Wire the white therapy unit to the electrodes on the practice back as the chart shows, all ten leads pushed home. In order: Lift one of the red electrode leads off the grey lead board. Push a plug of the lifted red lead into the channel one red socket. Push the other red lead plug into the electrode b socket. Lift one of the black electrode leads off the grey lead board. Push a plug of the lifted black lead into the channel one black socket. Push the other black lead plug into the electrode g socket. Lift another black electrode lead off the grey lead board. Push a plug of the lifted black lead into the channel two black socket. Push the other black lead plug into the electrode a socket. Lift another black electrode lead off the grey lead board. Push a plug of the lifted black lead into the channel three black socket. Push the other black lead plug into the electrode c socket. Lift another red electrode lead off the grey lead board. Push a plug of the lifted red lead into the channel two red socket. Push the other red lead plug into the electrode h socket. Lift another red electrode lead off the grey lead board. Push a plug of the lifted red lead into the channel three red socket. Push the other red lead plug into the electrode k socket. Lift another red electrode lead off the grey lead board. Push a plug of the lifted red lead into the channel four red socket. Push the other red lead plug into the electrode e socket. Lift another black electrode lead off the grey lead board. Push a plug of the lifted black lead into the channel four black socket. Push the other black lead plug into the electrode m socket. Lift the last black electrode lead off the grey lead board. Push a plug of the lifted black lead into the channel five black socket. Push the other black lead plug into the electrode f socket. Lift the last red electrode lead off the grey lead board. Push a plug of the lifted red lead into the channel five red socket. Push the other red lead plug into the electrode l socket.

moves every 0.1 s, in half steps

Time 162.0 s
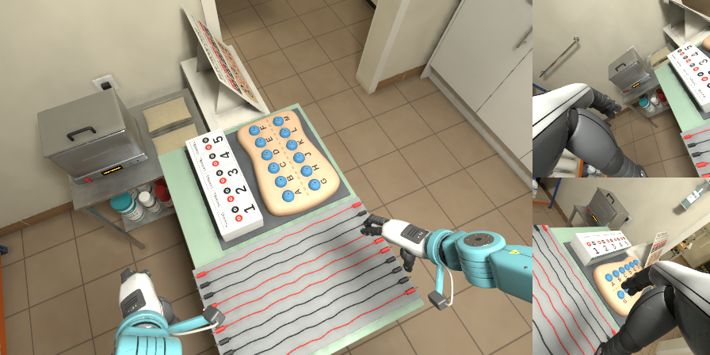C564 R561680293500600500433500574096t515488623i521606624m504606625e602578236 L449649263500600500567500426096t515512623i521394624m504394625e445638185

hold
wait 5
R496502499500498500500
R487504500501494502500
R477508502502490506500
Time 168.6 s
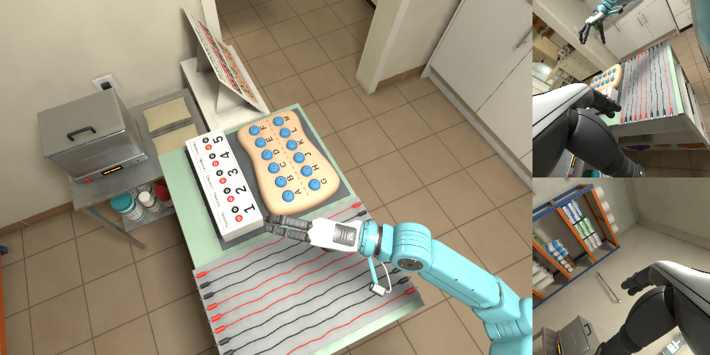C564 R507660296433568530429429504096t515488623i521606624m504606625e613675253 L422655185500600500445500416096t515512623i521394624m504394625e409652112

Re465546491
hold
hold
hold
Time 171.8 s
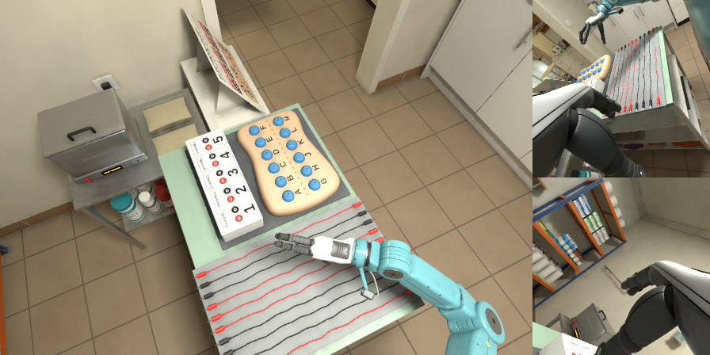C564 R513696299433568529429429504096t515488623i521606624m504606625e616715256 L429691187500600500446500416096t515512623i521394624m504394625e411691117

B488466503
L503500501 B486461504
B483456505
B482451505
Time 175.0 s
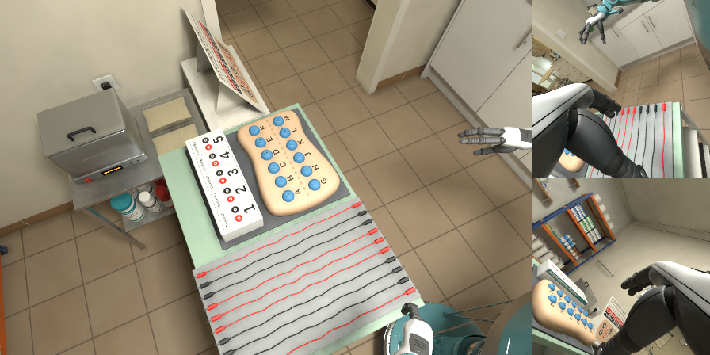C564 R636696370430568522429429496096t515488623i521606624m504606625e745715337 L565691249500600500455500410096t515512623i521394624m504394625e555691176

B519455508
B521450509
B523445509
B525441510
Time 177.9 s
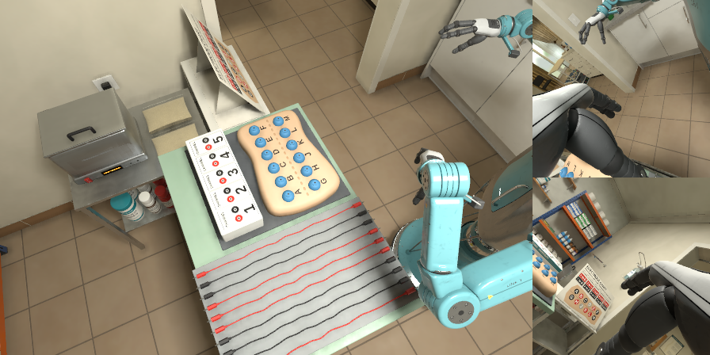C564 R646696469428568512431429486096t515488623i521606624m504606625e759715452 L592691339500600500468500405096t515512623i521394624m504394625e592691268

B511495527
B514493535
B517491543
B520490550
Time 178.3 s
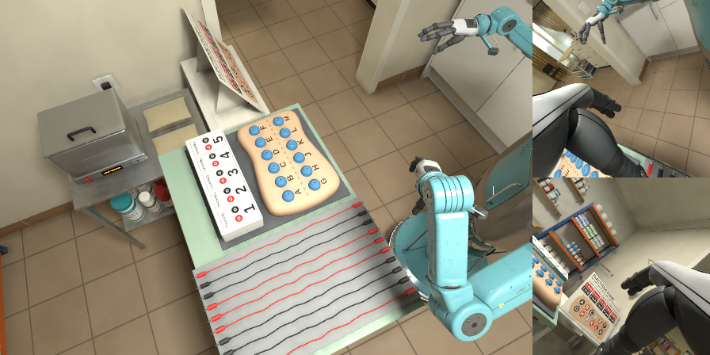C564 R627696467427568503433429478096t515488623i521606624m504606625e743715463 L589691332500600500480500402096t515512623i521394624m504394625e597691262

B522489556
B525488562
B527487567
B529486571
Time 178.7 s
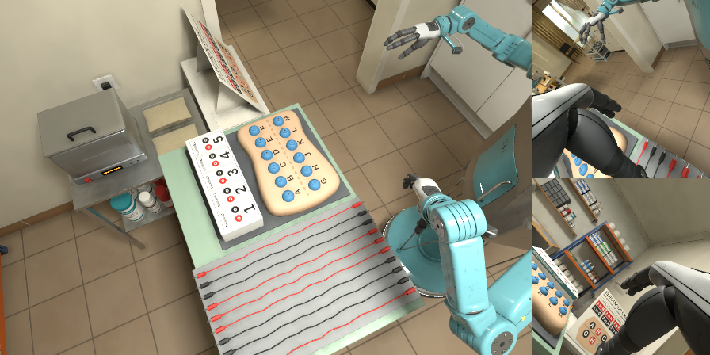C564 R597696459428568489438429466096t515488623i521606624m504606625e712715477 L585691320500600500499500400096t515512623i521394624m504394625e606691253

B530486575
B532485578
B533485580
B533485581
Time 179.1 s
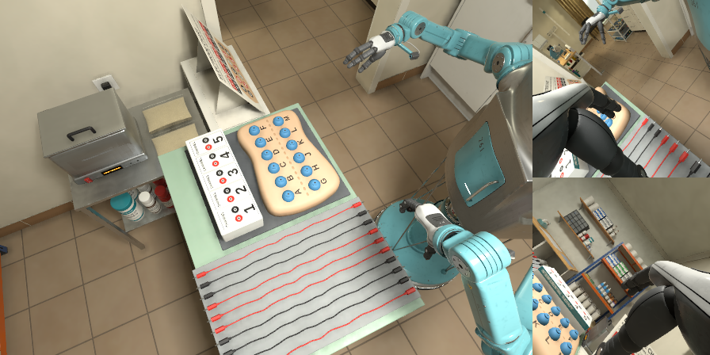C564 R562696442433568472448429452096t515488623i521606624m504606625e670715487 L584691304500600500523500403096t515512623i521394624m504394625e621691244

B533485581
B532485581
B532485579
B531486576
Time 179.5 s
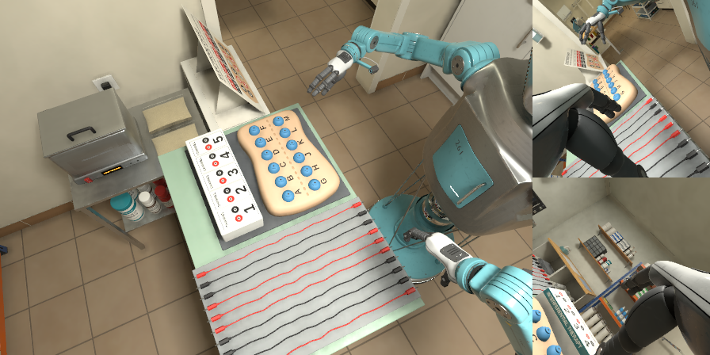C564 R532696416441568456461429441096t515488623i521606624m504606625e626715486 L587691287500600500546500411096t515512623i521394624m504394625e637691238

B529487572
B527487568
B525487564
B523489558
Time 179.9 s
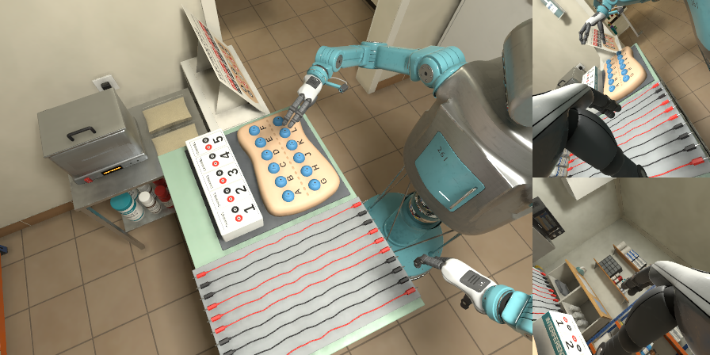C564 R512696390452568445474429434096t515488623i521606624m504606625e589715477 L593691275500600500563500423096t515512623i521394624m504394625e652691237

B521490551
B518491544
B515492537
B512494530
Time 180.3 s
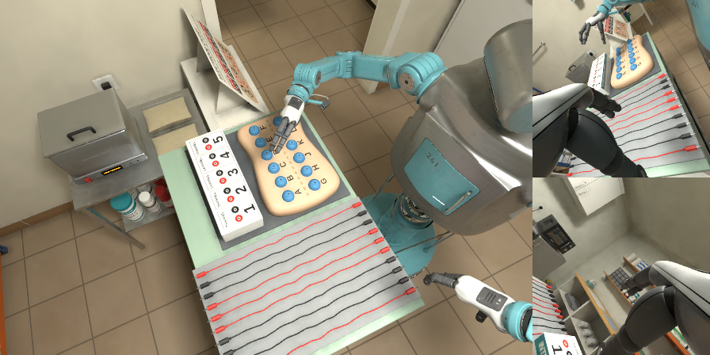C564 R502696371459568440483429431096t515488623i521606624m504606625e565715467 L597691268500600500573500431096t515512623i521394624m504394625e662691238

B508496521
B505497513
hold
hold
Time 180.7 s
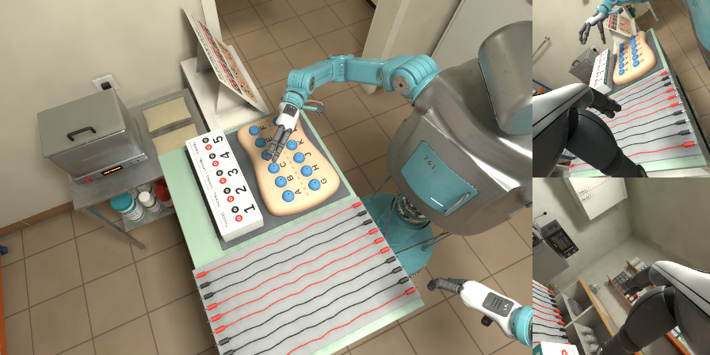C564 R500696366461568438485429431096t515488623i521606624m504606625e558715463 L599691266500600500575500434096t515512623i521394624m504394625e665691238

hold
hold
hold
hold
Lm500502500
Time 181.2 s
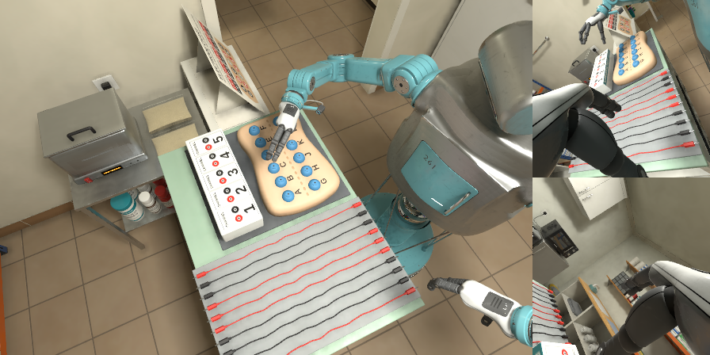C564 R500696366461568438485429431096t515488623i521606624m504606625e559715463 L599691266500600500575500434096t515512623i521394624m504394625e665691238

Li498500500m500519499
Li496500500m500544485
Li495500500m501556462
Li496500500m502544456
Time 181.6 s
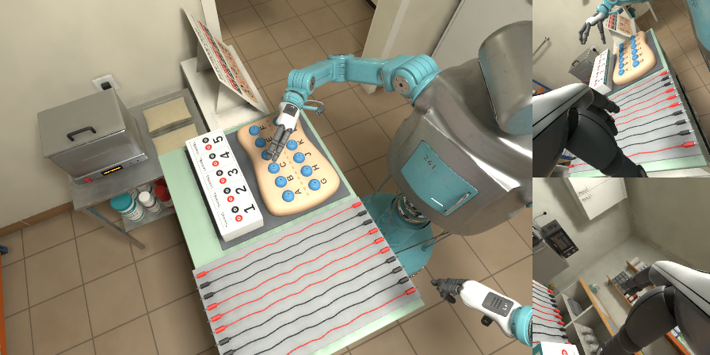C564 R500696366461568438485429431096t515488623i521606624m504606625e559715463 L599691266500600500575500434077t515512623i517394624m505446602e665691238

Lm502520467
hold
Lm500502493
Lm500500495
